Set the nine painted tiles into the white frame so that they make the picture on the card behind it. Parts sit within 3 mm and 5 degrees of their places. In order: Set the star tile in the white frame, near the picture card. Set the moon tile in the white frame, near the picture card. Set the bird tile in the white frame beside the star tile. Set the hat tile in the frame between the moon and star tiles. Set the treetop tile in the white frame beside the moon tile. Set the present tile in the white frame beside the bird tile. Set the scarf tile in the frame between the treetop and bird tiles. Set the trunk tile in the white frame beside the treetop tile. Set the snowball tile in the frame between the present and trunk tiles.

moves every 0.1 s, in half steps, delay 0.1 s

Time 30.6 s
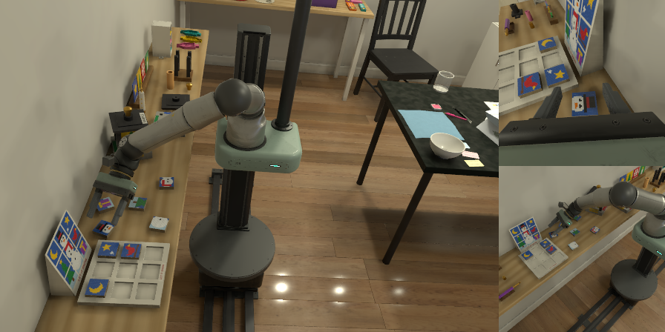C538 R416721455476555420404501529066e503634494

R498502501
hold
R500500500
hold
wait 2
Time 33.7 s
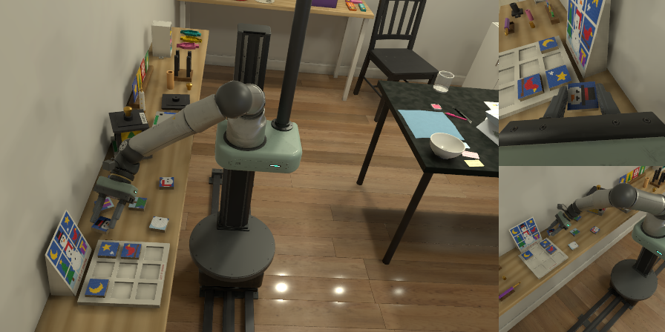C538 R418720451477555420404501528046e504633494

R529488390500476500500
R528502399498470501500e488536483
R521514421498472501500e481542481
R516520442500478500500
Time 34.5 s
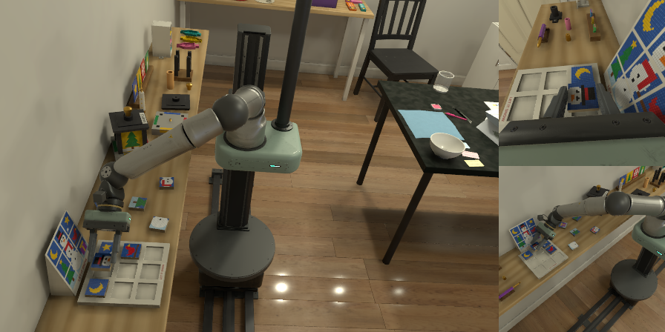C538 R426720419502556417400500498046e501643489

hold
R500500500
R500502500
R500510500
R500518500
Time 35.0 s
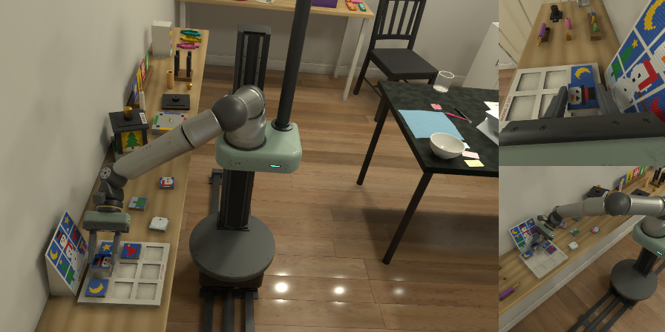C538 R426721419502556417400500498046e501644489

R500520500
R500518500
R500514500
R500510500
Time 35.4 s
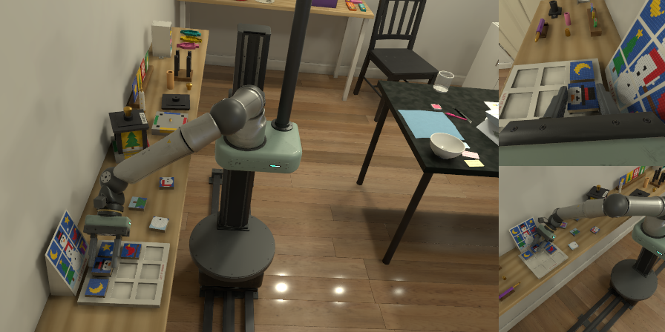C538 R426725419502556417400500498046e500646489

R498508501
R500510500
R500508500500500500500
hold
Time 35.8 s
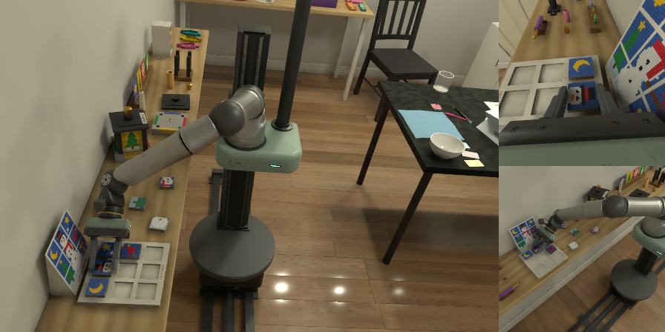C538 R426727419502555417400500498046e500647488

hold
R500502500500500500510
R500502500500500500505
hold
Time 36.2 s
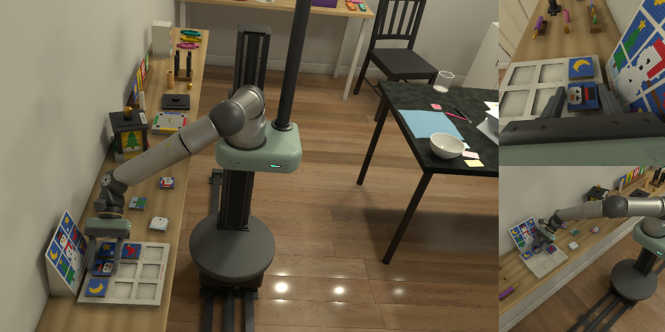C538 R426727419502555417400500498055e500647488

hold
R500494500
R500482500
R499466509500504500515
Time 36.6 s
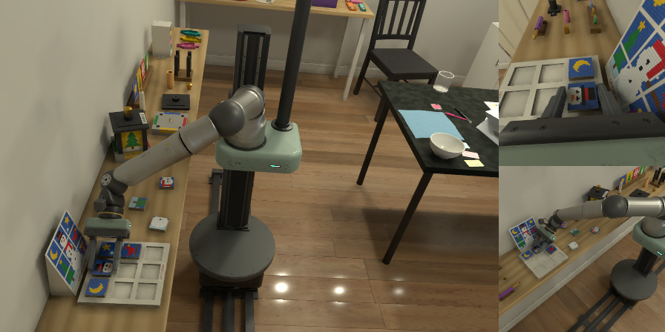C538 R426725419502555417400500498051e500646489

R496450525500510500500
R492446549500522500500
R487456577502534499500
R484470594502542499500e553446524
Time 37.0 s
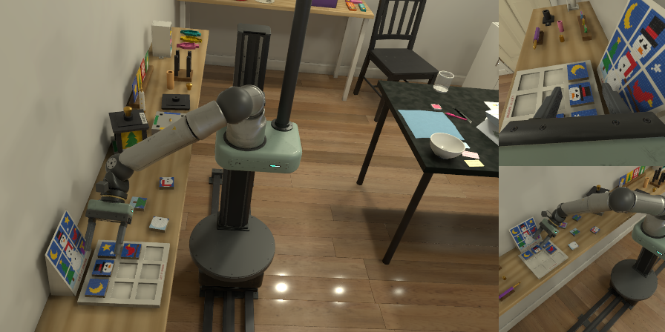C538 R425716427491555417401500511066e504638492

R483480603502546499500e552456522
R481488604502546499500
R480492607502546499500
R480496607502548499500
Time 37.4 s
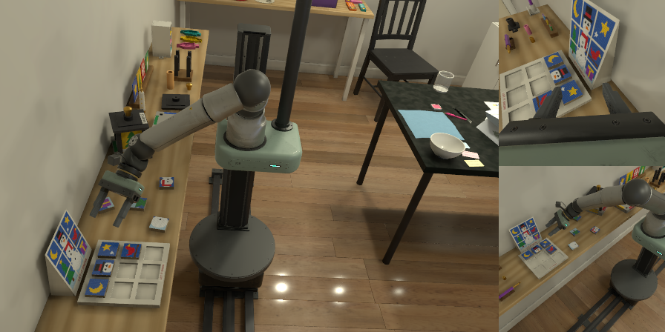C538 R420711453461556427412501548066e517625498

R482500606503548501500
R480504607502548499500
R480506607502548499500
R480510607502546499500
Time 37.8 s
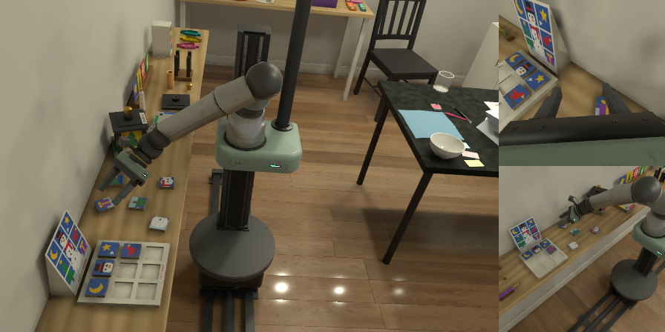C538 R417711474440557444432501573066e522623500

R482514606502546499500
R483516601502546499500
R484518593502542499500
R485522577500536500500
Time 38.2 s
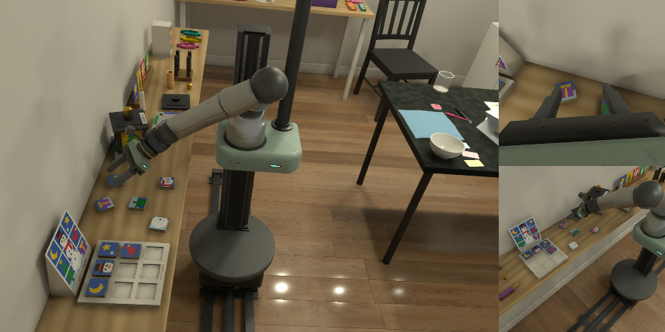C538 R413714497425558468461500592066e526625499

R488526563500528500500
R492524543502520499500
R495520523502510499500
R498514507500504500500
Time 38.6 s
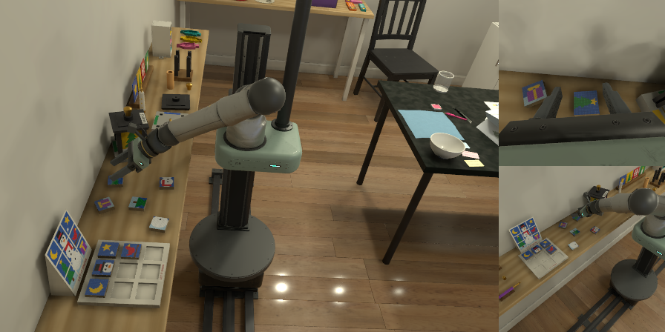C538 R410720510421559483479500598066e525632494

R501506502
hold
R500500500
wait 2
R500512500
R500524500
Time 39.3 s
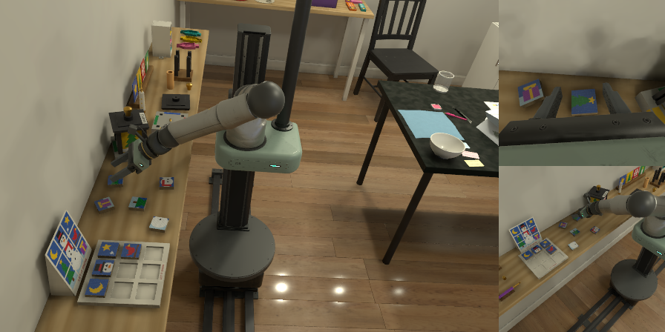C538 R410721510421558484480500598066e524634493

R500530500
R500528500
R500522500
R500516500
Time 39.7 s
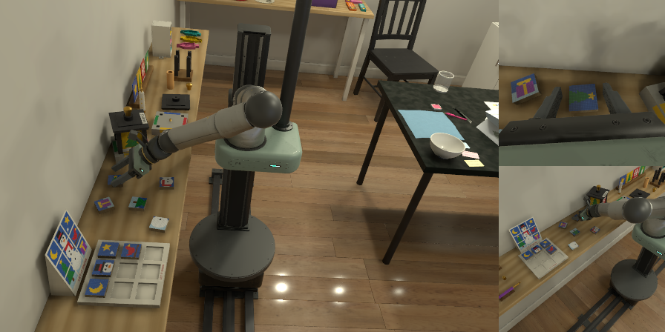C538 R410727510420558484480500598066e524639490

R500508500
hold
hold
R500500500500500500469
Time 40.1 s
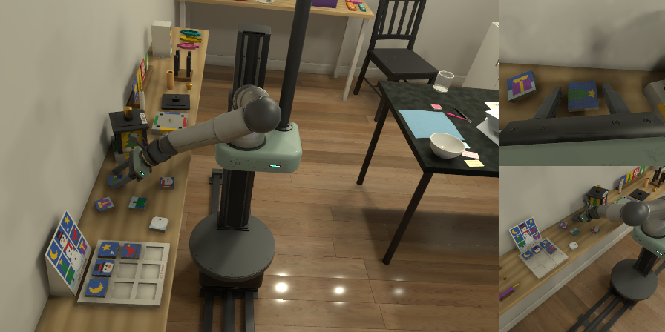C538 R410729510421558484480500598066e523641489

hold
hold
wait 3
R500488500
R501474497500498500500
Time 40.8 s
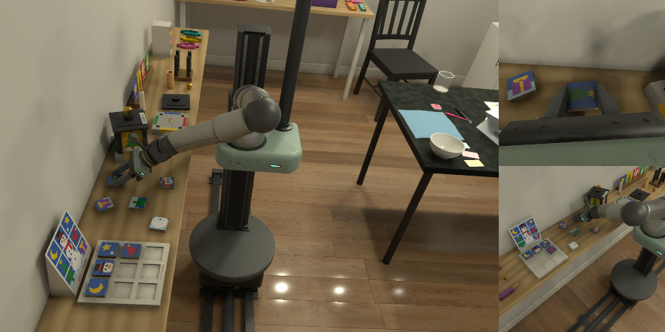C538 R410729510421559484480500598046e523640489

R505456483500492500500
R511444464500486500500
R519448434500476500500
R527458408500466500500
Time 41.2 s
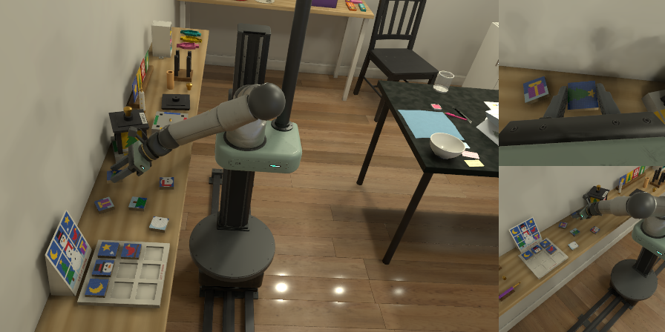C538 R411720506422559479474500597046e526632494

R531470394500462500500
R530478392500460500500
R531484389500458500500
R533488389500456500500
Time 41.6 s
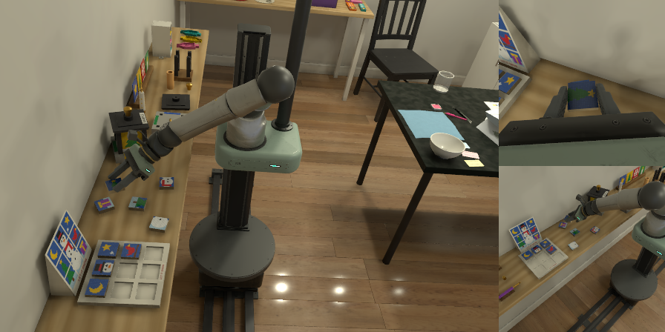C538 R419712481432559456445500584046e530623501

R533494389498456501500
R531496389497458499500
R532498391499458498500
R534500391500458500500
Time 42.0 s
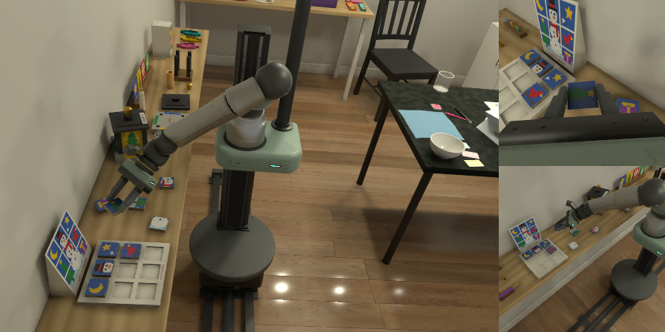C538 R425711459448558438424500564046e528622501

R534506391500458500500
R532508391500460500500
R530510392500460500500
R533514393499458498500
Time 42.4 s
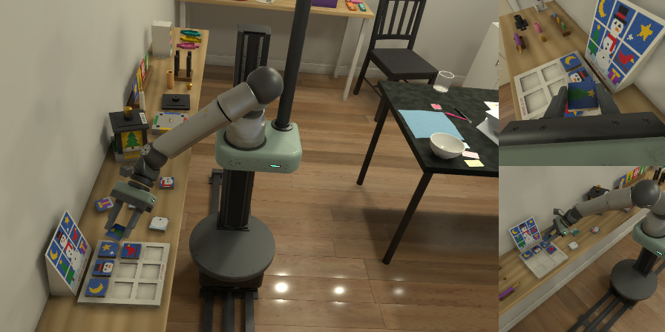C538 R434712431473559424406500533046e520627497

R529518401499462498500
R525522413498466501500
R522524431498472501500
R514526449500480500500
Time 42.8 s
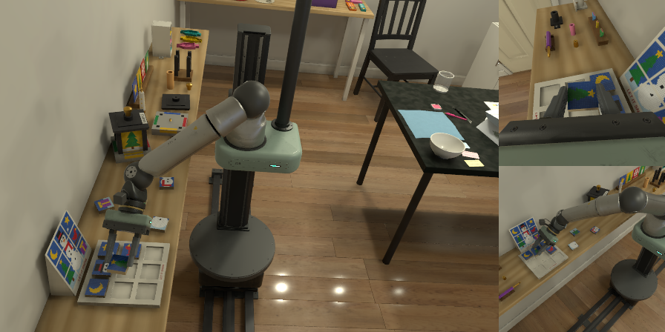C538 R440716410495559419400500506046e512637491

R508522470500490500500
R504518486500496500500
R501510496
hold
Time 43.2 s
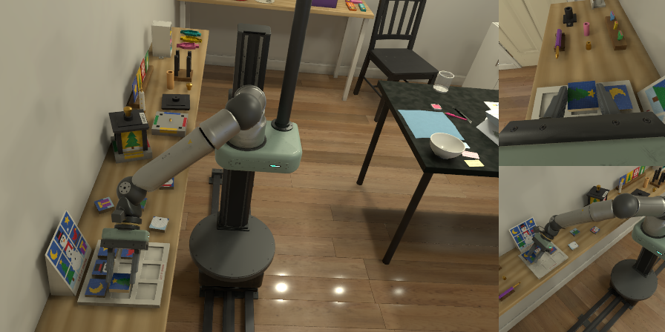C538 R442720404501559419400500498046e510641489

hold
hold
R500510500
R500518500
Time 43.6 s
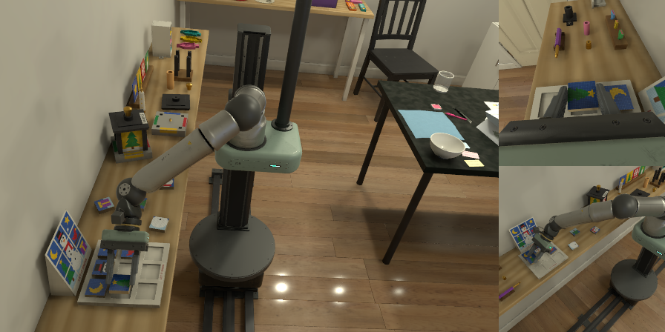C538 R442722404501559419400500498046e510642489

R500520500
R500516500
R500514500
R500510500
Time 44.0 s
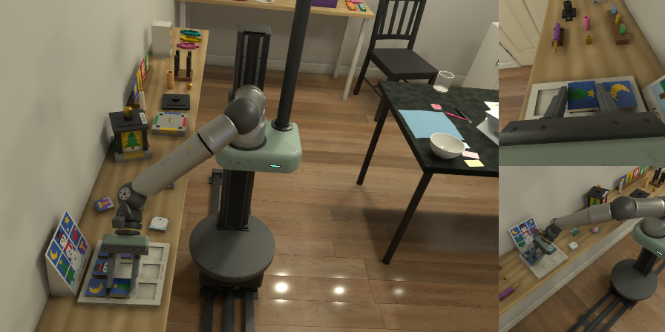C538 R442725404501559419400500498046e509643488

R500508500
R500508500
hold
hold
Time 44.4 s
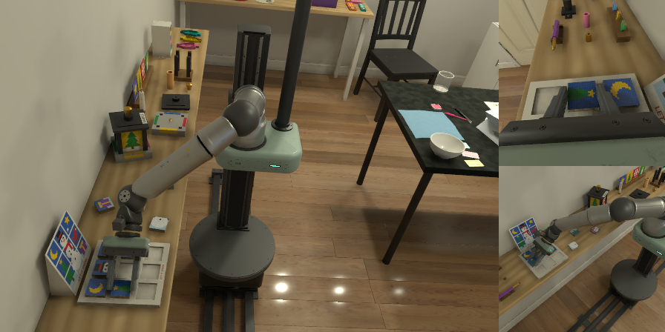C538 R442727404501559419400500498046e509645488

R500502500500500500510
R500502500500500500505
hold
hold
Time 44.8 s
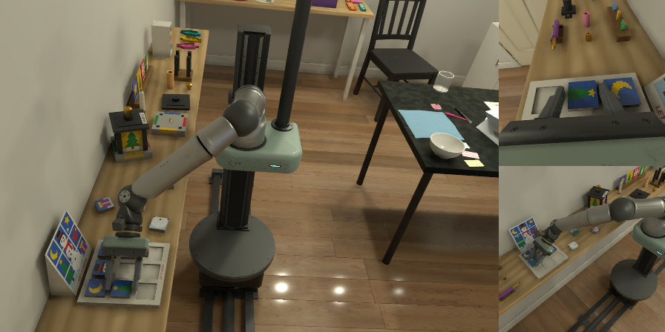C538 R442727404501559419400500498051e509645488

R500494500
R500484500
R496466508500502500515
R491450522500508500500
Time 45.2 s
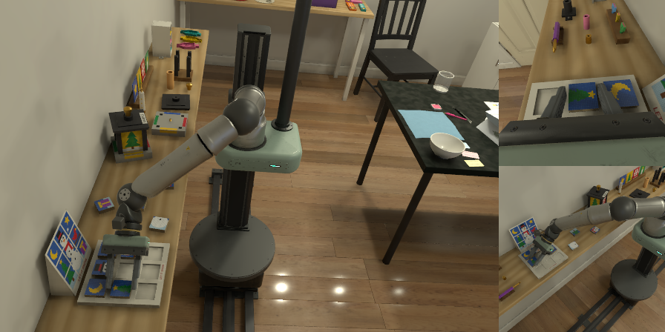C538 R442724404501559419400500499051e509644488

R480448547500518500500e524452521
R467456575500528500500e530448525
R458468593498536501500e529450528
R457480600498538501500e526458527
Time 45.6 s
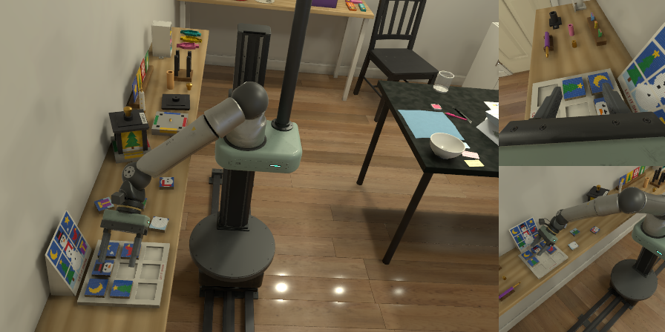C538 R436714417488558420401500515066e514634493

R457490602500538500500e522468522
R455496602500540500500
R455500602500540500500
R455504602500540500500
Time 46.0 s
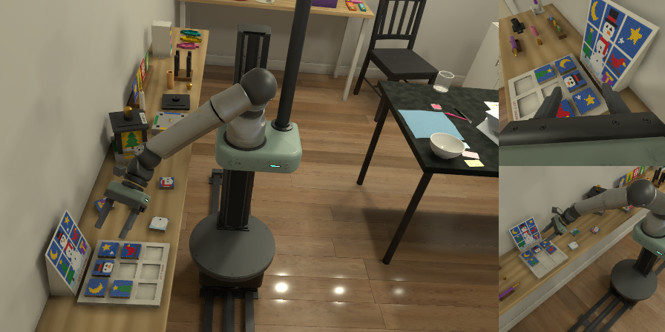C538 R425712443462557428412500547066e520625498

R455506602500540500500
R455510602501540502500
R456516598501538502500
R461520590500534500500
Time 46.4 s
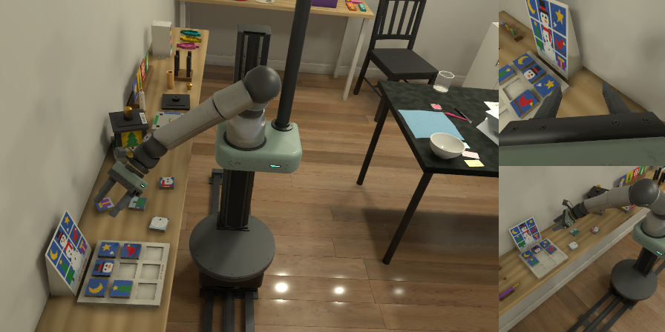C538 R416713463443557440428500569066e521625499

R466522578500530500500
R474524560501524502500
R483524538501516502500
R492520520500508500500
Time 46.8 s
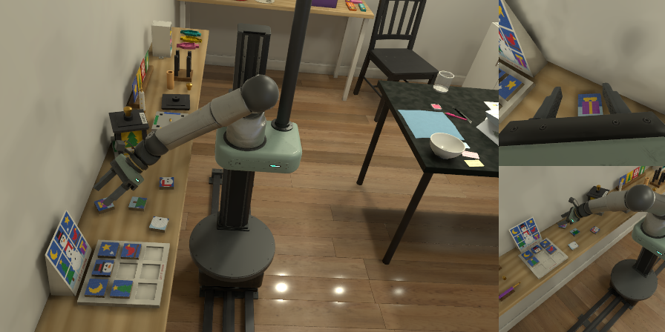C538 R409719479432557454444500583066e520631494

R496514508
R499506503
hold
R500500500
hold
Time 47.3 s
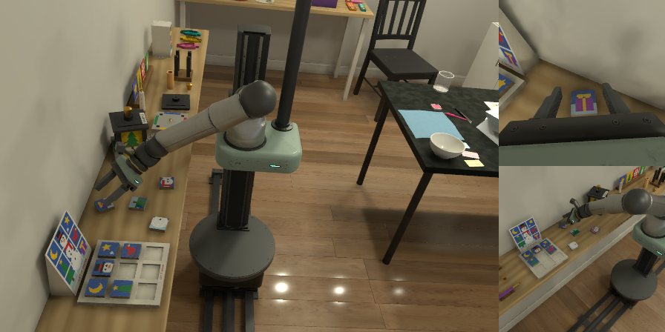C538 R409721480431557455445500583066e520633493

R500508500
R500518500
R499526498
R500530500
R500526500
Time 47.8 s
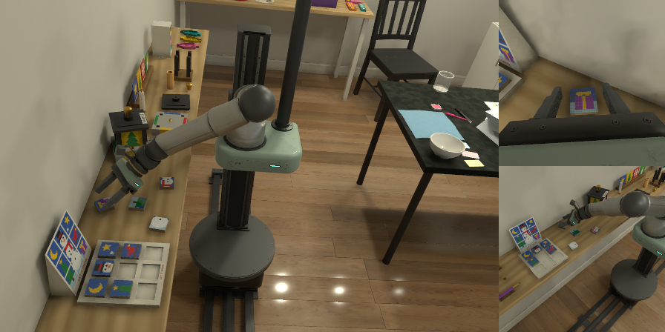C538 R409725480431557455445500583066e519638490

R502518499
R502512499
hold
hold
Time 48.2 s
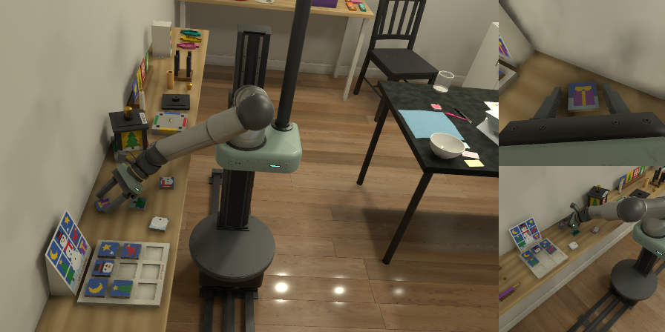C538 R409729480431557455445500583066e519640489

R500498500500500500469
hold
hold
hold
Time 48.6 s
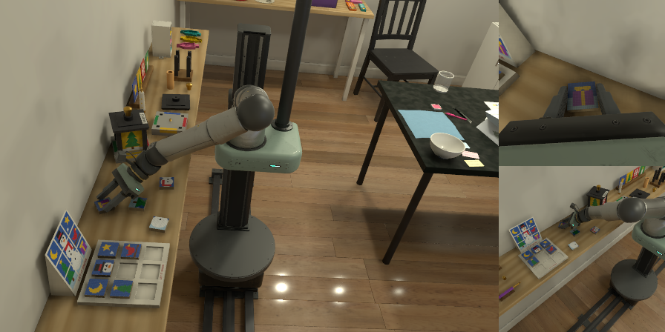C538 R409729480431557455445500583046e519640489

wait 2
R500488500
R502474499
R508458493504504494500
R519448481508508487500
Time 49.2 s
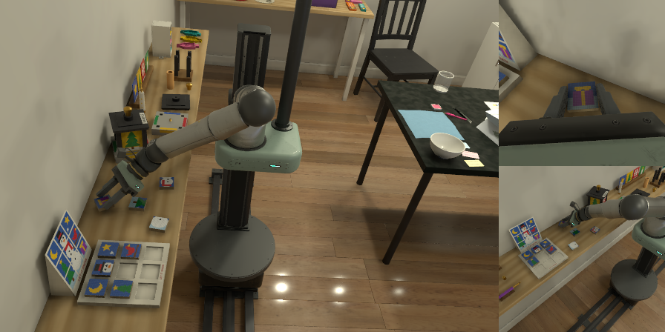C538 R409725480431557455445500584046e519638490

R534452469510512480500
R544464457513516476500
R552472450515518476500
R557476444512520479500
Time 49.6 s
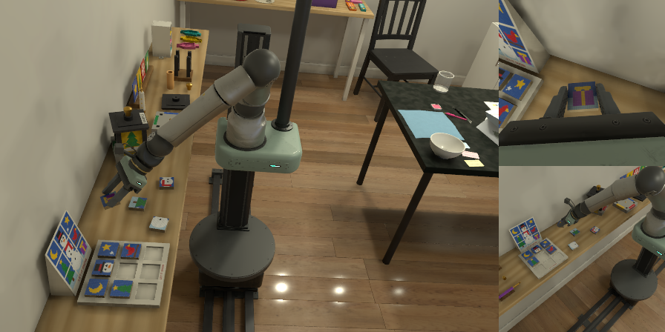C538 R419715471439573470456500590046e517611512

R566480435507524485500
R579488424505528490500
R586500419500532500500
R588510418498532511500
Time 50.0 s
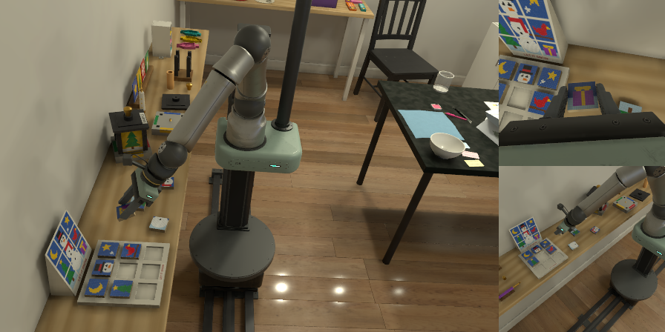C538 R436712454439578485476500597046e516607515

R581516423496528525500e608572428
R568520434496524531500e613586431
R552522450498518530500
R536526464498512526500
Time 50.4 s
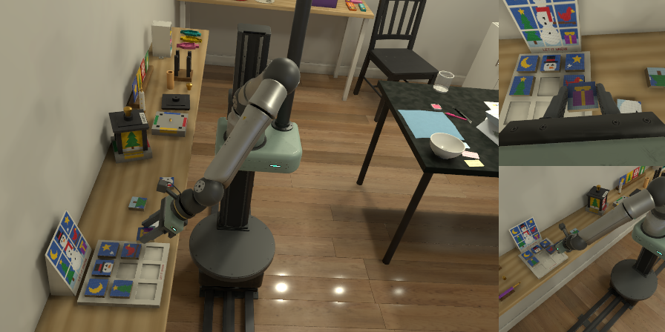C538 R451716440423563496495500600046e538624501

R520524478500508517500
R511520490499504509500
R503512497
hold
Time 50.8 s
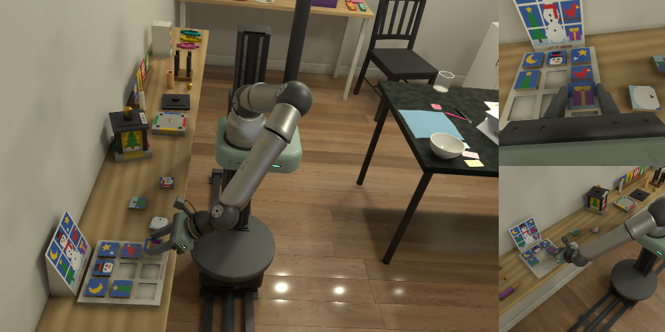C538 R455720437417556498498501600046e544633497

hold
hold
R500510500
R498520501
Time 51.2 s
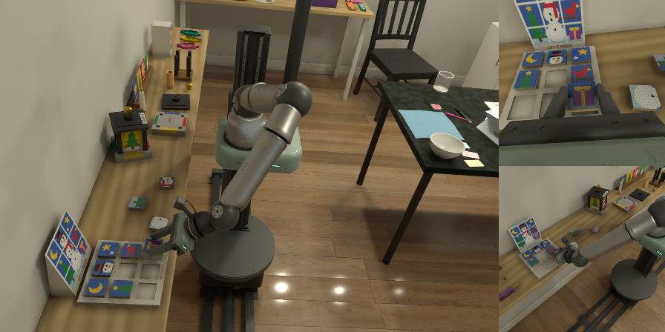C538 R454721437418557498498501600046e544633497

R498520501
R500516500
R500512500
R500510500
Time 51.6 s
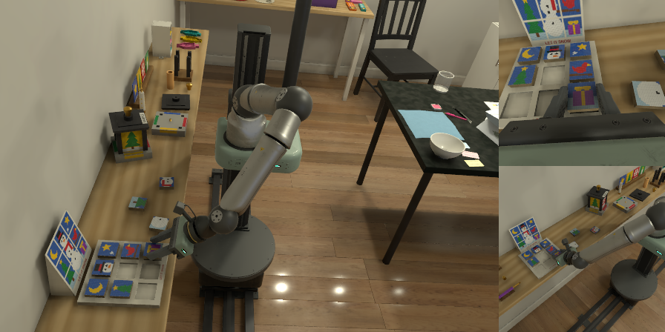C538 R454725437418557498498500600046e544636496

R500508500
R500508500
hold
hold
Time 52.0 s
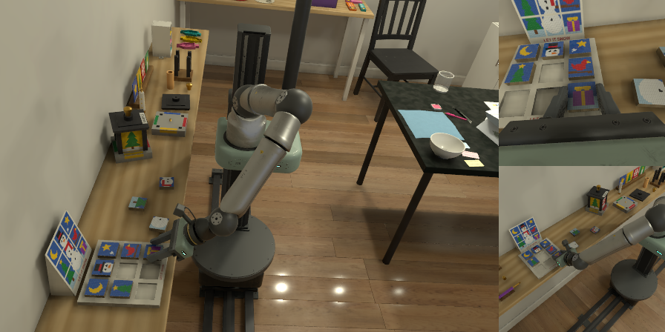C538 R454727437418557498498500600046e545637495

R500502500500500500510
R500502500500500500505
hold
hold
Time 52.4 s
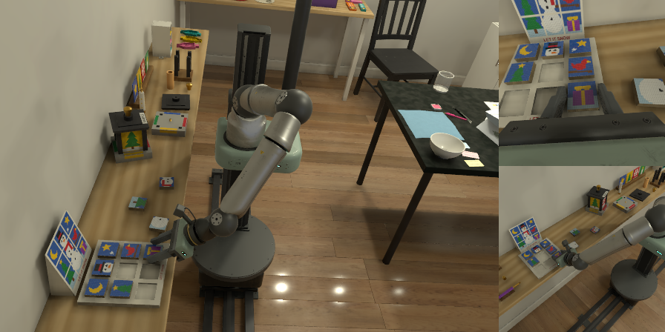C538 R454727437418557498498500600051e545637495

R500498500
R500488500
R501474502500502500515
R501458515500508494500
R500450532500518487500
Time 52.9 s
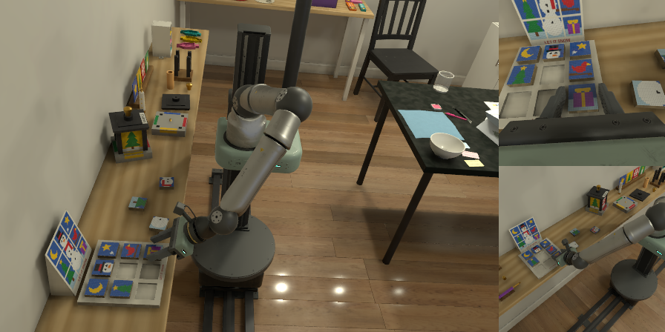C538 R454724437418557499499500600066e544635496

R497456558499532479500
R499470577496542472500
R498480585493548468500
R499488587489550470500
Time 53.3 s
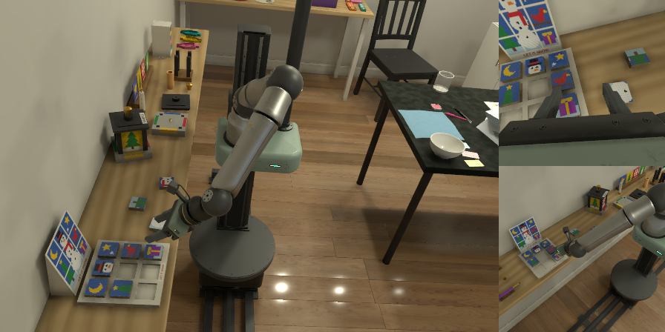C538 R454714451432571517525501597066e531619504

R501494587488548470500e454456537
R501498589486548471500e455458541
R499502589482550472500e454458544
R499504587480550473500
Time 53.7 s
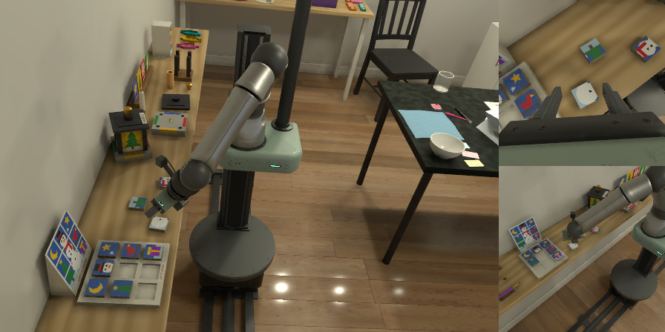C538 R454713470458586530559501581066e521609514

R501506587477548476500
R499508587476548479500
R499510587474548481500
R500514585473548484500
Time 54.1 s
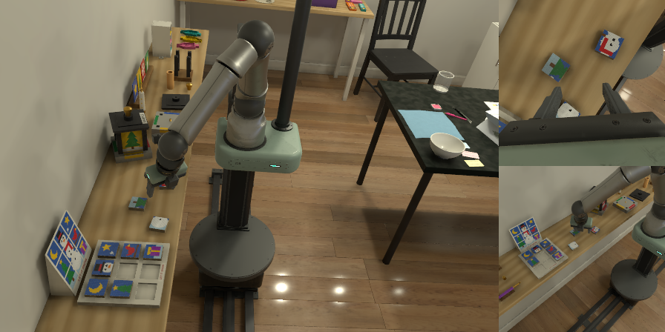C538 R454715490485596523585500553066e512600527

R501518580475544488500
R499520570476540491500
R499520558479532495500
R501520544484524497500
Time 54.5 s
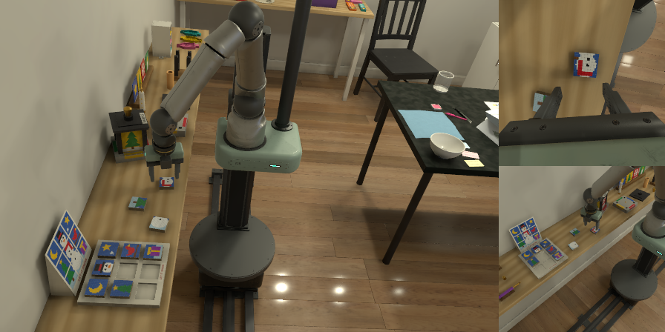C538 R454718505498600508597500526066e507595537

R500520525491514499500
R500518513496508499500
hold
hold
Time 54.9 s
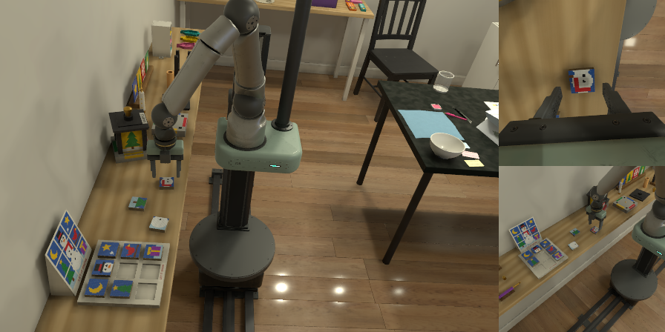C538 R454723512500600500599500513066e504594540

hold
R498500501
R498502501
R500514500
R500524500
